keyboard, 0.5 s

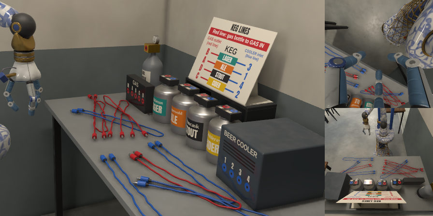R -395 457 1236, 0 100 0, -57 0 82, 55, tips 0 -43 147, 28 16 147, -27 16 147. Base. Camera 1478, 2 33 94, 100 -6 0

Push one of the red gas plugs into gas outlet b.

> x31 thumb 0 14 0 index -7 -5 0 middle 6 -3 0 B 109 43 -3.2
